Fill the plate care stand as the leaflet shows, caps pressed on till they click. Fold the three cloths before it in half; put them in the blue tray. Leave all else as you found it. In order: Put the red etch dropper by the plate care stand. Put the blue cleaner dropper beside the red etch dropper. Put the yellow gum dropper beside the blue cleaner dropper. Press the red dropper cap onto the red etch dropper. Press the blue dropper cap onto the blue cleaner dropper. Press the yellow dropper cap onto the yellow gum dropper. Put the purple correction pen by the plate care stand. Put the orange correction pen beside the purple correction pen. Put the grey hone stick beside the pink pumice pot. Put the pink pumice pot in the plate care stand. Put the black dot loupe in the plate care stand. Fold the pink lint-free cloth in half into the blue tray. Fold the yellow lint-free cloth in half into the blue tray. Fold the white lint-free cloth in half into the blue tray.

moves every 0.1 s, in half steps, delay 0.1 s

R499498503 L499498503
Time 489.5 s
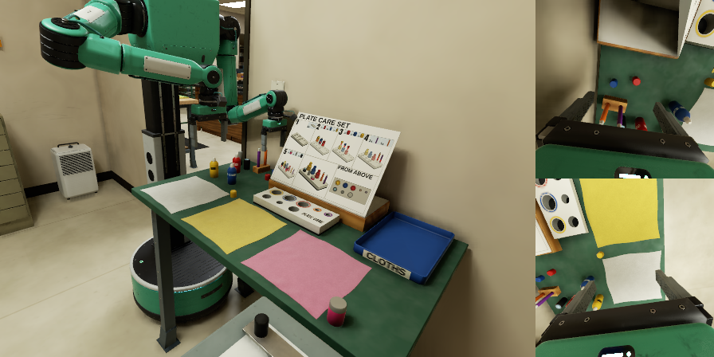C522 R454568493501600500432501427110e374496447 L511591564500600500432500427110e453568630

L498494501
L498486501
L503476492497500497500e553496525
L500476491e627482577
L502500504500500500500
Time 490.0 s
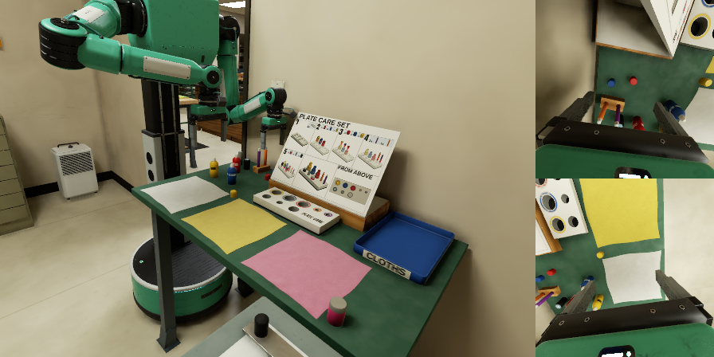C522 R453568492501600501432501427110e374496447 L510588563501600500432500427110e456568631

hold
L499500503
hold
hold
hold
B497498500
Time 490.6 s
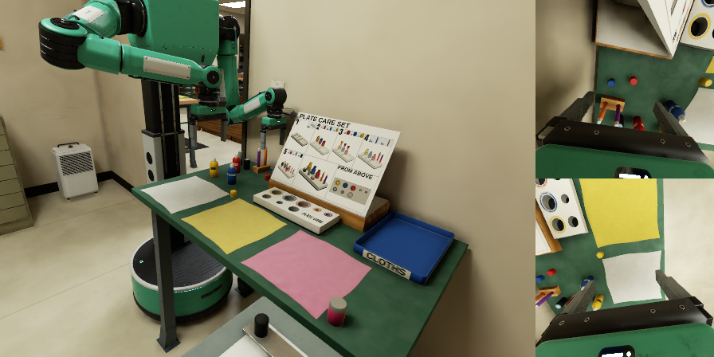C522 R454568493501600500432501427110e374496447 L510589562500600499432499427110e456568631

B490493500
B481486500
B472478500
B464472500
B457468500
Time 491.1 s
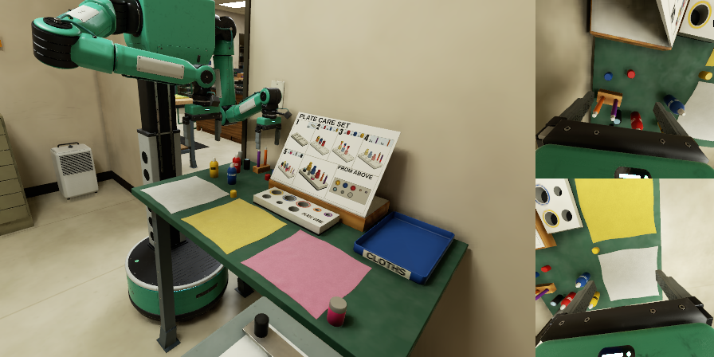C522 R443568495500600500432500427110e359496449 L499589564499600499432499427110e441568633

B452465500
B449462500
B448462500
B449463500
B453465500
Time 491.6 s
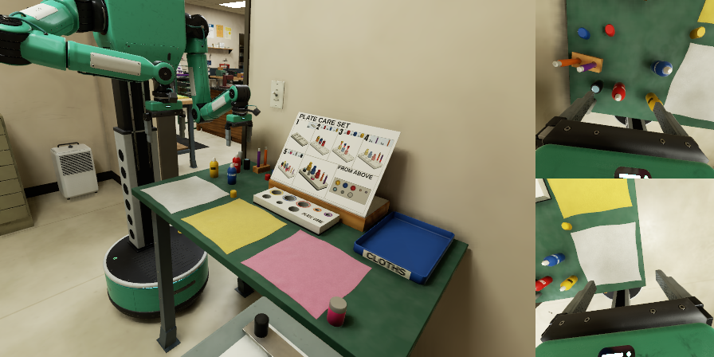C522 R409568498501600500432501427110e326496453 L465589568500600499432499427110e407568637

B457467500
B463472500
B470478500
B479485500
B489492500
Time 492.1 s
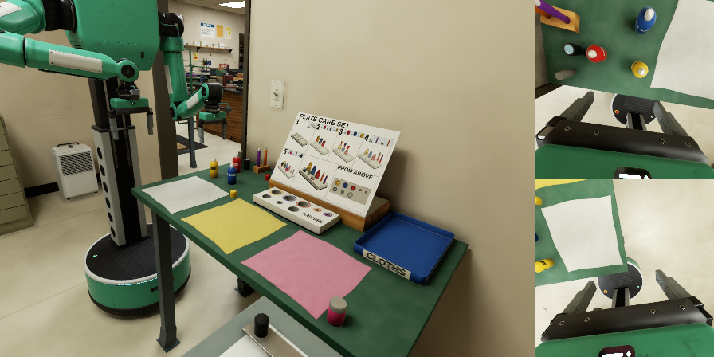C522 R383568501501600500432501427110e303497456 L439588571500600499432500427110e385568639

hold
hold
hold
hold
hold
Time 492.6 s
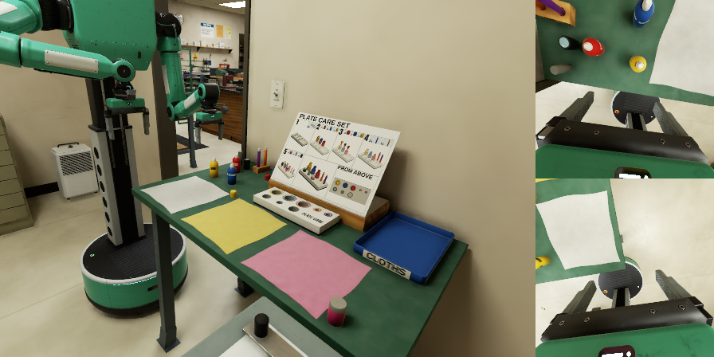C522 R383568501500600500432500427110e302496456 L438589571500600499432499427110e384568639

hold
hold
hold
hold
B500498502
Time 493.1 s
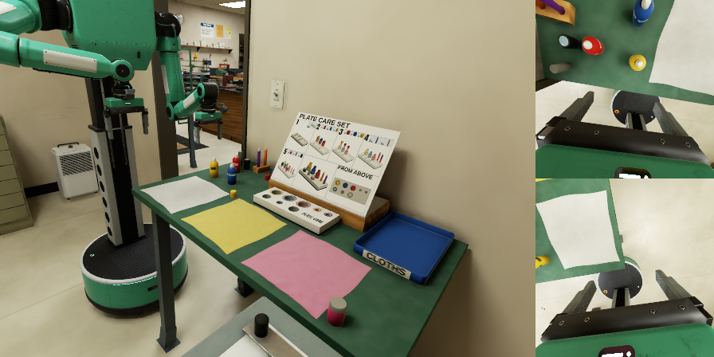C522 R382568501500600500432501427110e302496456 L437589571500600499432499427110e383568639

L497498503 B500493506
B501488510
B501484514
B501480518
B502474522
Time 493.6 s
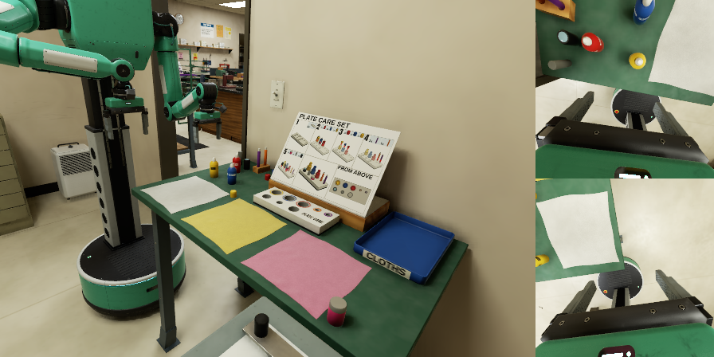C522 R382568500500600500434500425110e303496452 L435589571500600499434499425110e379568638

B503470525
B503466530
B503462534
B504458537
B504454540
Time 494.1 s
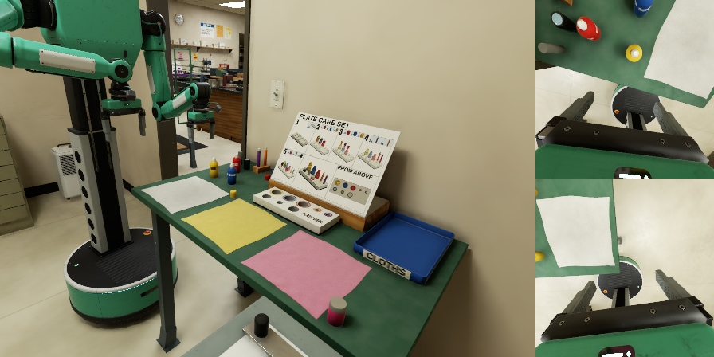C522 R383568493500600500442500419110e309496437 L428589570500600499442499419110e366568630

B505450544
B505447546
B506444549
B506441552
B506437555
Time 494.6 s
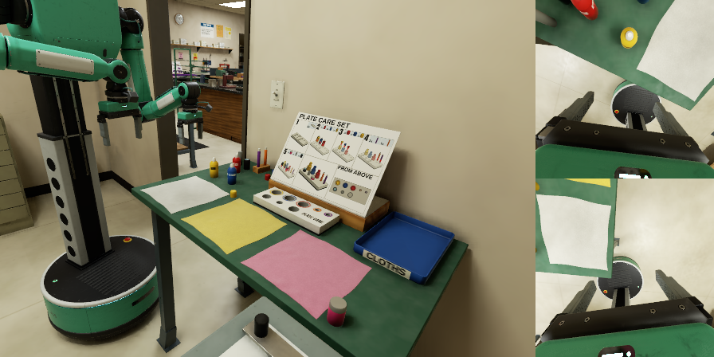C522 R385568483500600500456501410110e322496416 L417589566500600499457499410110e346568615

B507435557
B508433558
B508431560
B508429562
B508428563
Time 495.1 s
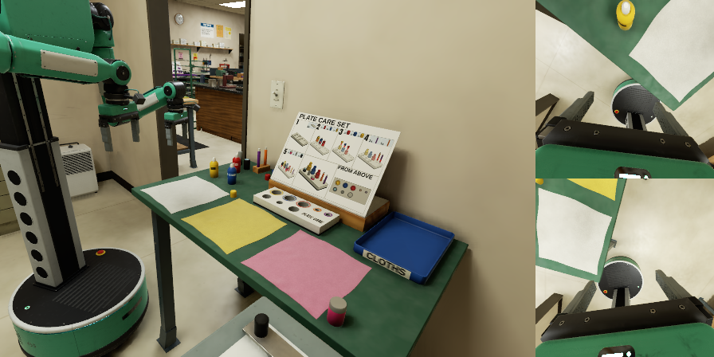C522 R391568470500600500477501403110e344496391 L404589559500600499477499403110e324568591

B508427564
B508427564
B508427564
B509426565
B509426565
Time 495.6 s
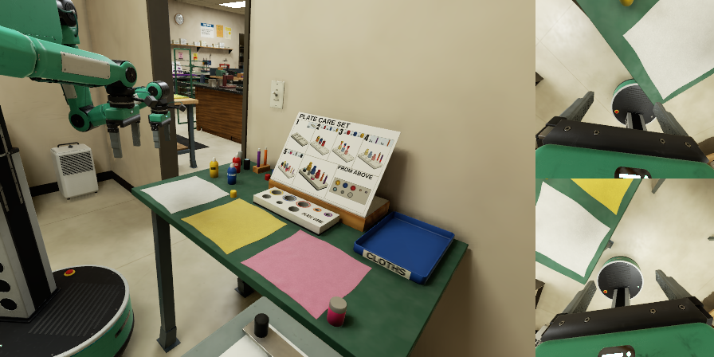C522 R400568458500600501501501400110e374496370 L392589547501600499501499400110e306568559

B508426565
B508427564
B508428563
B508430562
B508431561
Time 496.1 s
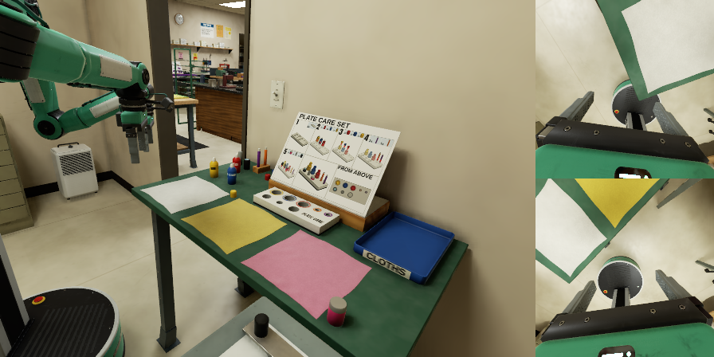C522 R413568448500600501528501404110e415496355 L382589531501600499528499404110e295568516

B508432559
B507435557
B507438555
B506440552
B505444549
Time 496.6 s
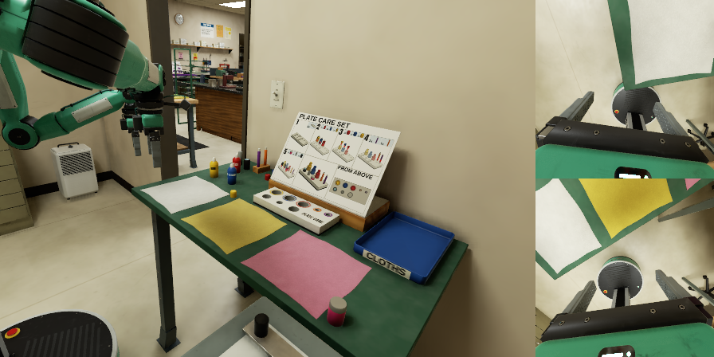C522 R426568442500600501548501412110e448496352 L377589517501600500548499412110e296568484

B505447547
B505450544
B505453540
B504457537
B503462534
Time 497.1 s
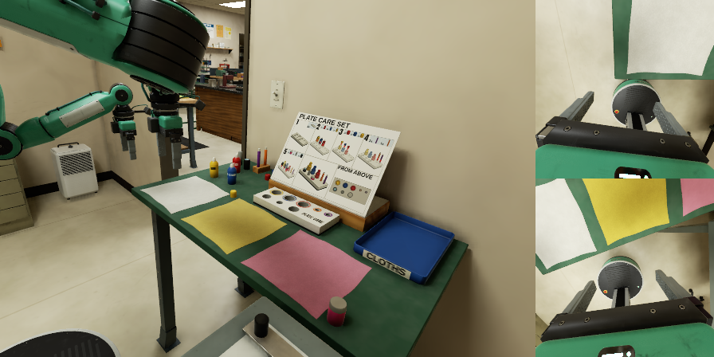C522 R436568440500600501561501421110e468496354 L376589506501600500561499421110e300568464

B503466530
B502470526
B502474523
B502479519
B501483514
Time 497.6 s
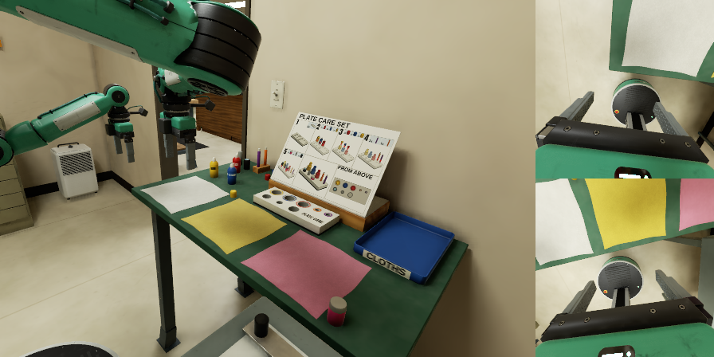C522 R443568440500600501570501429110e486496358 L376589498501600500570499429110e306568446

B500488510
B501493506
hold
hold
hold
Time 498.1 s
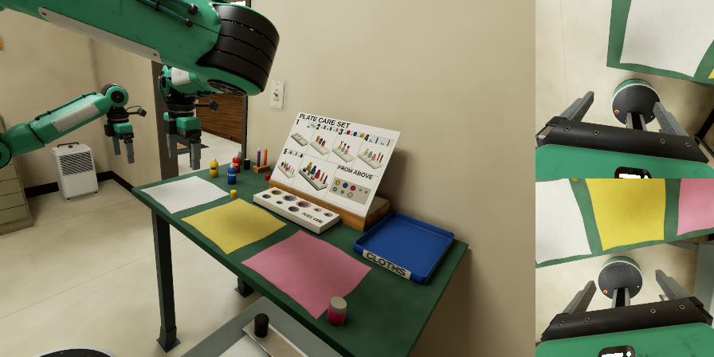C522 R445568440500600500572501430110e489496359 L376589496501600500572499431110e307568444

hold
hold
hold
B505497500
B513493500
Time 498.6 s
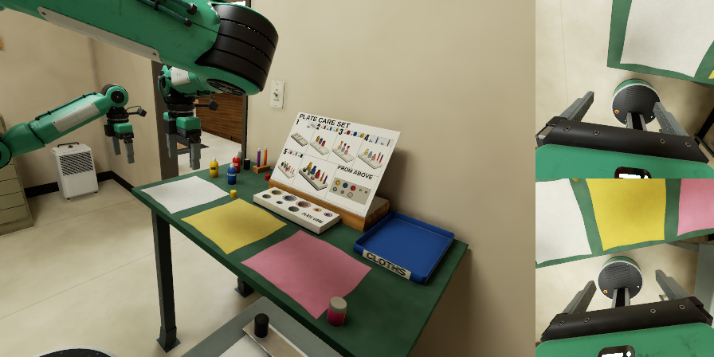C522 R445568440500600500572501430110e490496359 L376589496501600500572499431110e308568444

B522488501
B530484501
B538479501
B544476501
B549474501
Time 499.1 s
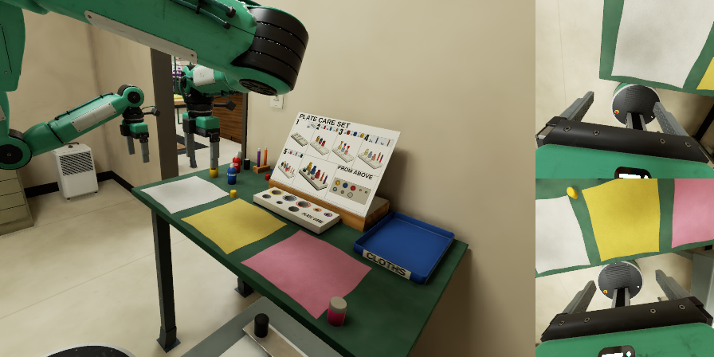C522 R459568445500600500572500431110e504497364 L390589501501600500572499431110e322568448

B553471501
B555470501
B556469501
B556469501
B554471501
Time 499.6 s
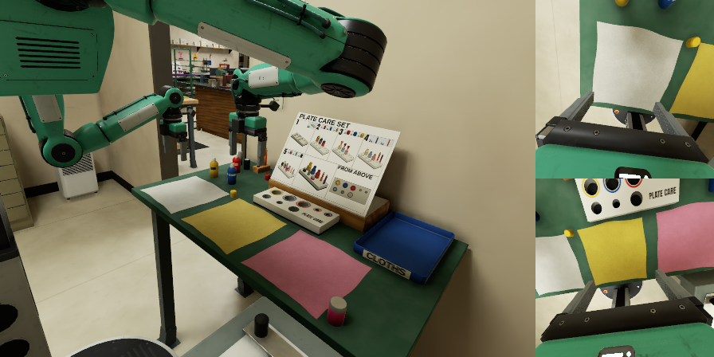C522 R494568456500600500572501431110e542496377 L425589512501600500572499431110e359568460

B551473501
B548474501
B541477500
B534481500
B527486501
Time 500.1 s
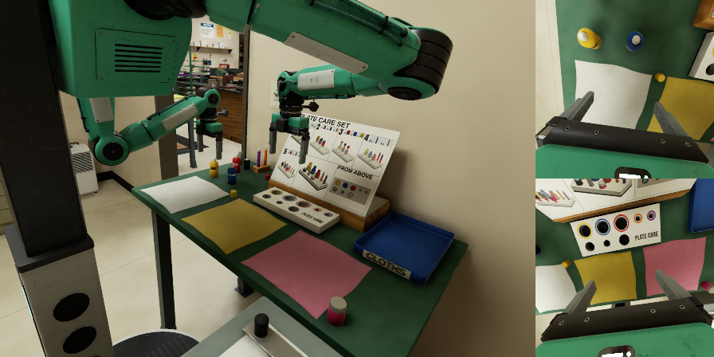C522 R522568465499600500572501431110e569496385 L453589521501600500573499431110e385568468

B519490501
B510495500
hold
hold
hold
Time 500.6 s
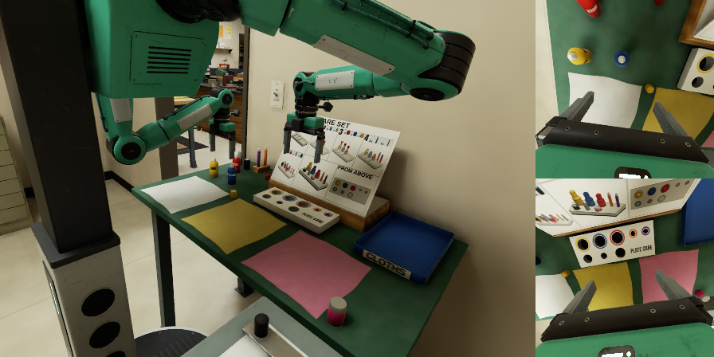C522 R529568468499600500573501431110e574496388 L460589524501600500573499431110e391568470

hold
hold
hold
hold
hold
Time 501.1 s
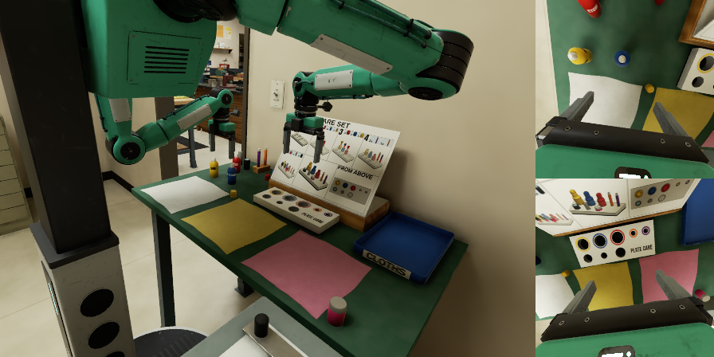C522 R529568468499600500573501431110e574496388 L460589524501600500573499431110e391568470

R503504481505494498500 L499500512502500499497
R510514463511486495500 L501502528503500497491
R516522447515480493500 L504504538505500496500
R518526437516476493500 L504504544506500495494
R518526433518476492500 L504504549508500494500
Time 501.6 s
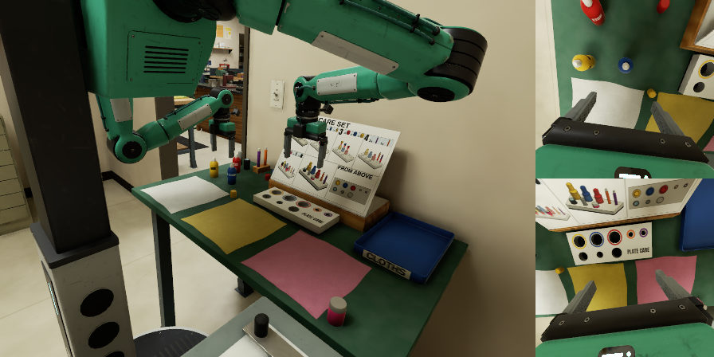C522 R531571461502600508579503438110e575496378 L460590529503600502573499431101e391568473

R518524433518476492500 L505506555507500492494
R516526434518474492500 L504506557507500492500
R517526435519474494500 L504506557507500492493
R518526433519474494500 L504506557508500494500
R516524434518476492500 L504506557508500494494
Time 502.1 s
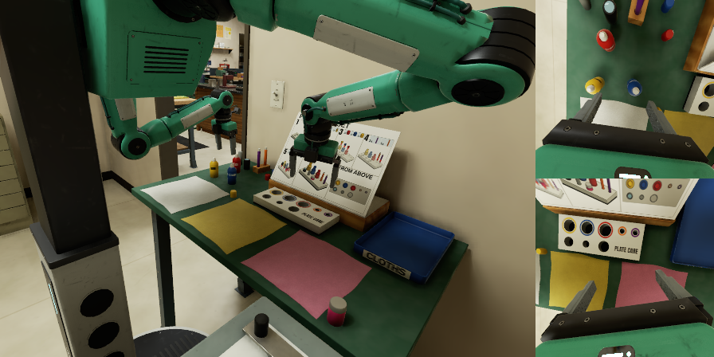C522 R537579441504596528592507462110e571492345 L462592546509599509573500431082e392566482

R518526433518476492500 L505506559507500492500
R517524435518474492500 L503506556506500493495
R516526434518474492500 L504504553506500495500
R514524434518476492500 L503504547506498495497
R513522437516478493500 L503504540506498495500
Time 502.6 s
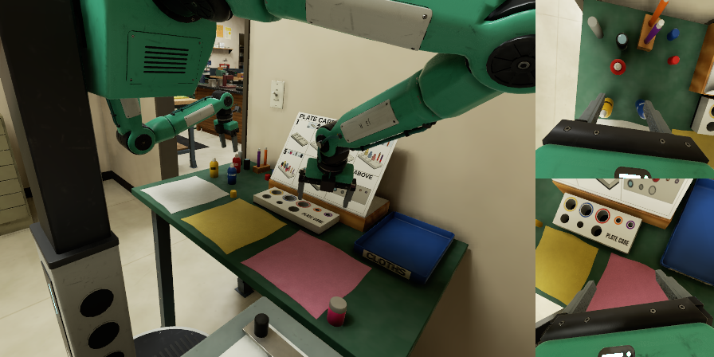C522 R543587423502589545599504487110e563485323 L464594561514598515573500431068e393564489

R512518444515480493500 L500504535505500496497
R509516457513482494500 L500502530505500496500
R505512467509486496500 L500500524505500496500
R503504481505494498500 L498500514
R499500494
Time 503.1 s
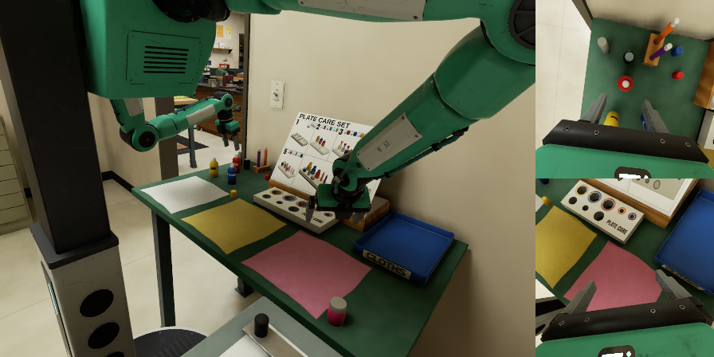C522 R545591412498583555600500503110e558480316 L465595569517597519573500432065e394563492

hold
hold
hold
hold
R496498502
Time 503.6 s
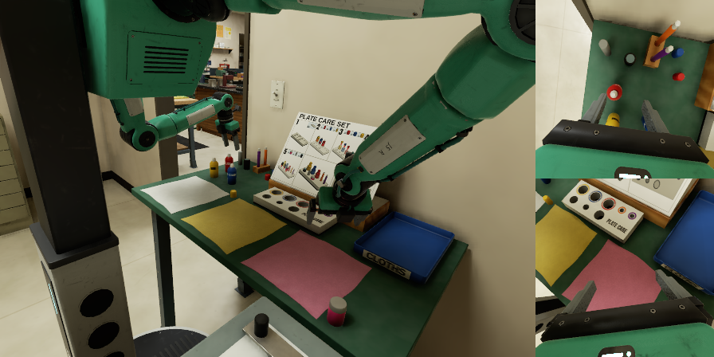C522 R546591411498583556600500503110e558480315 L465595569518597519573500432065e393563492

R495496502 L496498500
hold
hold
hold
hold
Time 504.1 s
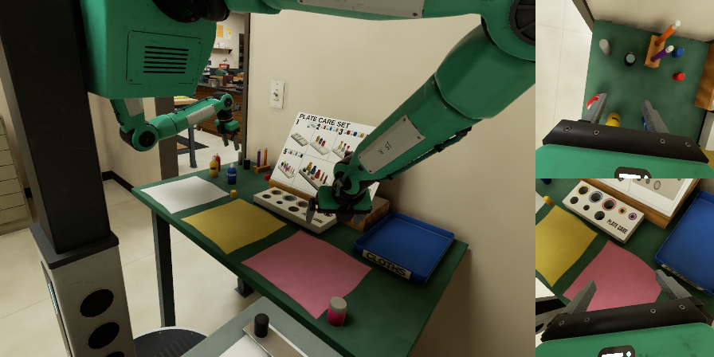C522 R545591411498583556600500503110e558480315 L464595569518597519573500432065e393563492

L476504506
L456510513500500500496
L445520518
L445532518
L462544513
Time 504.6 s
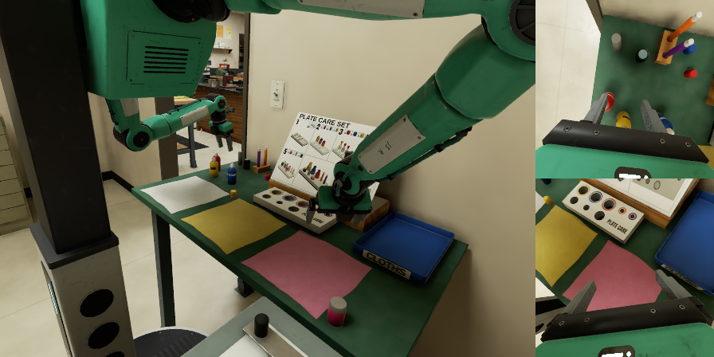C522 R545591411499583556600500503110e558480315 L454599573517597519573500432061e386563492

L485552507
L496552502
L500544500499500498497
L499540498
L499544492
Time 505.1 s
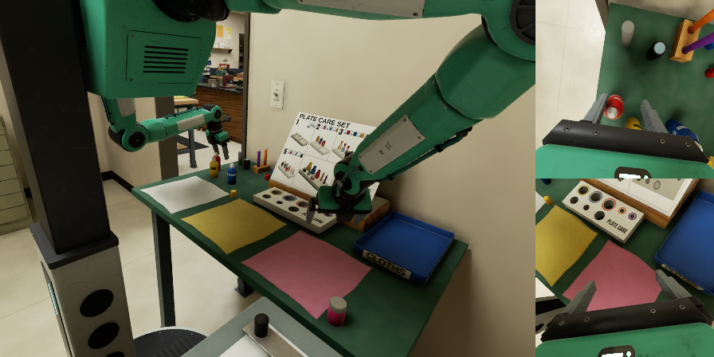C522 R546591411499583556600500503110e558480315 L452609575517596521573502431061e385563491

L500536489493500499500
hold
hold
R497498497
hold
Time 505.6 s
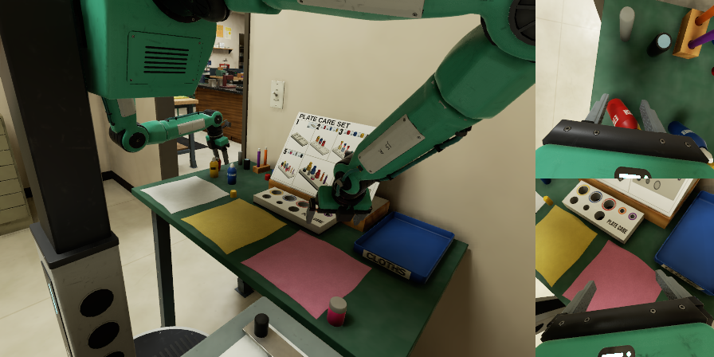C522 R546591411498583556600500503110e558480315 L453614574518597518573500431058e385564491

hold
L498500501
hold
hold
L498470501
L498440501500500500503
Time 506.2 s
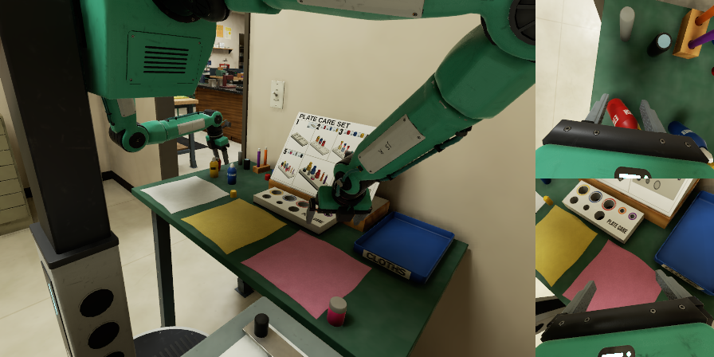C522 R546591411499583556600500503110e558480315 L453614574518597518573500431058e385564491

L498420501502502499500
L497422497501506502500e504496514
L497448497500518504500
L497480497501530508500
L494496496502534510500
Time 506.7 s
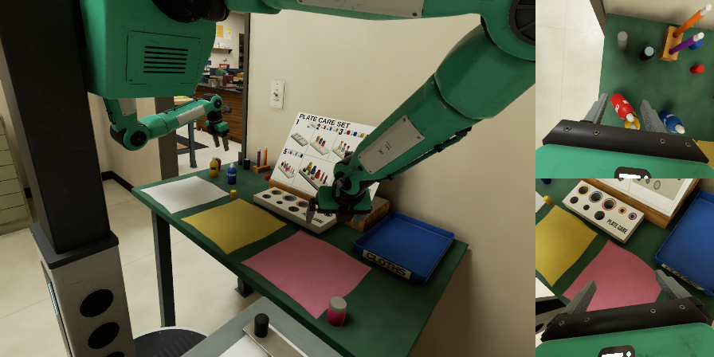C522 R546591411498583556600500503110e558480315 L453597573517597518566502425061e384562495

L493498494502536510500
L495498494501536508500
L496498495501536508500
L496498495501536508500
L493498494504534509500
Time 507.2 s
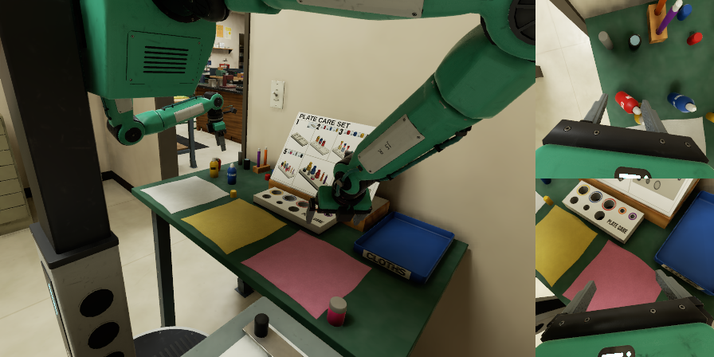C522 R545591411499583556600500503110e558480315 L452596572514598515539508408061e379560500

L493498494504534509500
L493498494501536508500
L493498494501536508500
L495498494502536510500
L493498494502536510500
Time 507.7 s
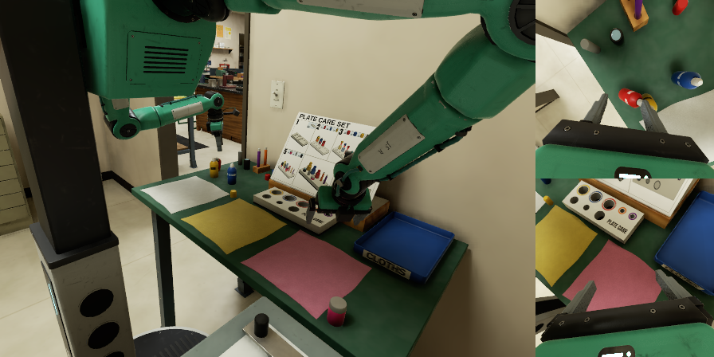C522 R545591411499583556600500503110e558480315 L451596571510599513506513401061e374557506

L493498494501536508500
L494498496501534508500
L496496495504534509500
L495496494504536509500
L495498494501536508500e494488516
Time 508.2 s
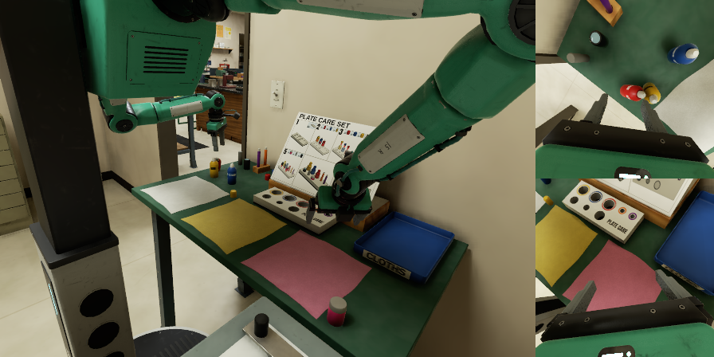C522 R545591411499583556600500503110e558480315 L450596570506599513471514405061e369553512

L494498496501536508500e494488516
L494498496502534510500
L493498494502536510500
L493496494501536508500
L494496496503536507500
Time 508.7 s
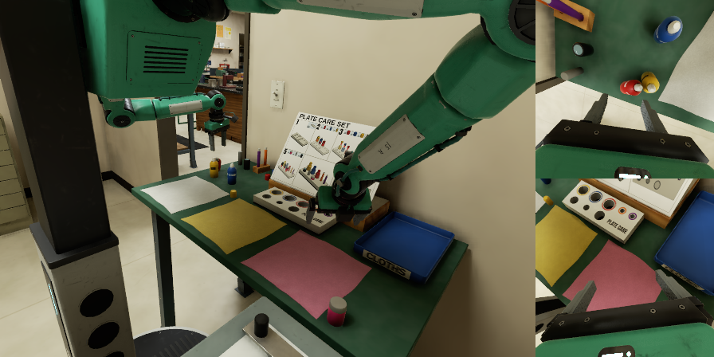C522 R545591411499583556600500503110e558480315 L449596568501599514437511423061e366548517

L496498495504534509500
L494498496502534510500
L494498496502536510500
L496498495501536508500
L495496494501534508500
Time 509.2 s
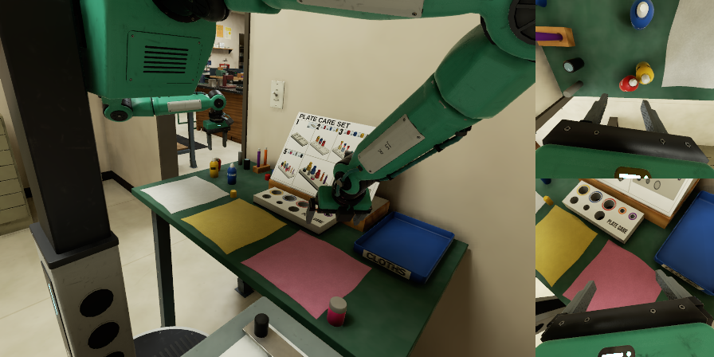C522 R545591411499583556600500503110e558480315 L448595567497599517414506449061e363544522

L494496496501532508500
L494498496503530507500
L496498495502524505500
L497498497502518505500
L497498499501510502500e504502500
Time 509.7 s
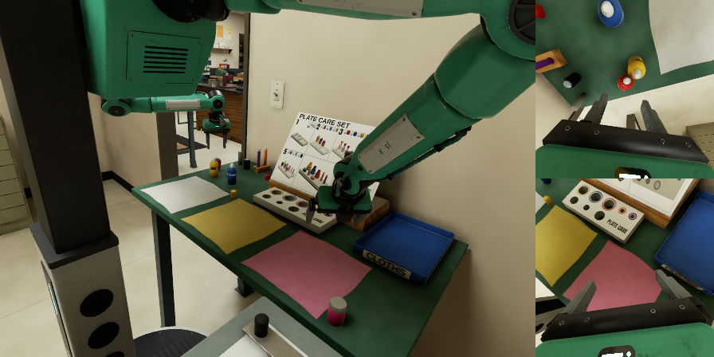C522 R545591411499583556600500503110e558480315 L447595566495598520403501474061e361540525

L498498501500504500500
hold
hold
L497510499
L497524499500500500497
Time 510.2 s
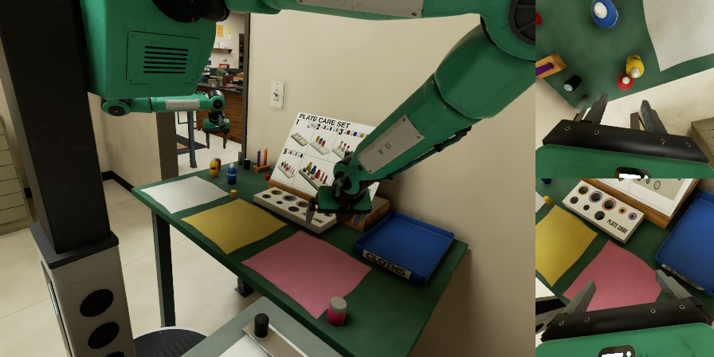C522 R545591411499583556600500503110e558480315 L447595566495598520403500477061e361541525

L499536498
L500542500
L497546499
L499546498
L499540498
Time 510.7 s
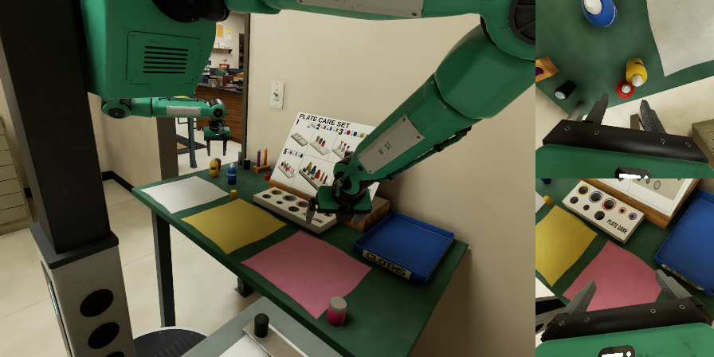C522 R545591411499583556600500503110e558480315 L447605566495598520403500478058e363543523

L498534501500498500500
L498528501
L499522498
L497512499
hold
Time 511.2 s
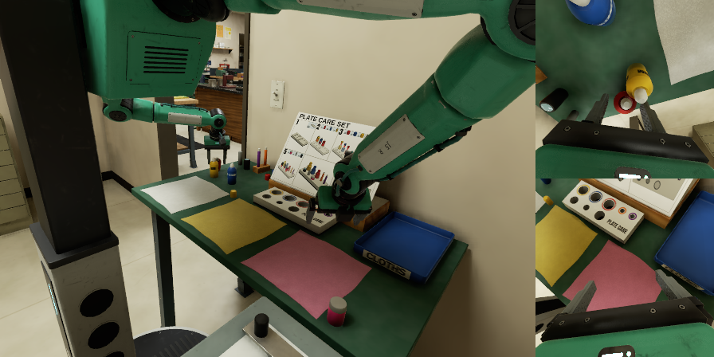C522 R545591411499583556600500503110e558480315 L447614566495598520403499477058e365545521

hold
hold
L497498499500500500497
hold
L497498499500500500497
hold
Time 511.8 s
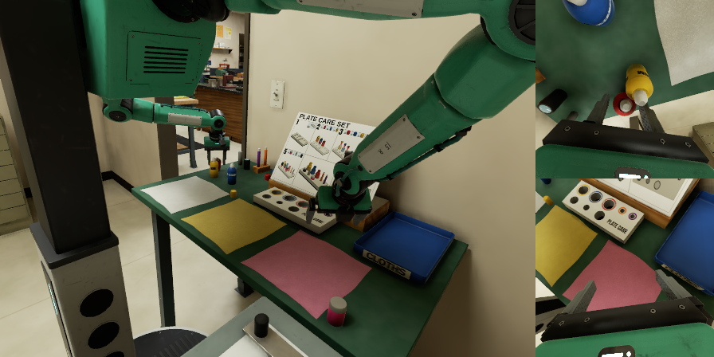C522 R545591411499583556600500503110e558480315 L447615566495598520403499477052e365545521

L499498498500500500497
hold
L498500501502500499497
L498500501
L497498499500500500497
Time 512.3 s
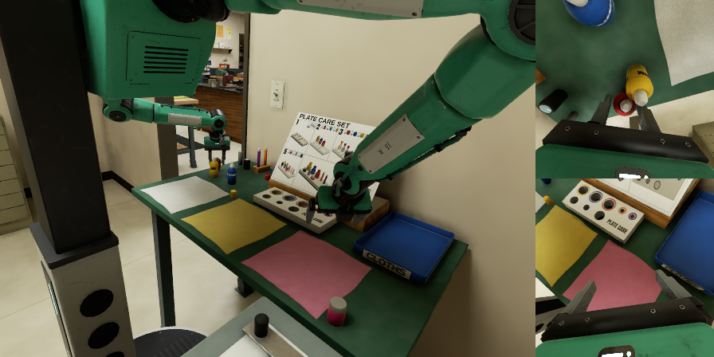C522 R545591411499583556600500503110e558480315 L447615566495598520403500477046e365545521

hold
L497498499499500498497
hold
L497500499500500500497
hold
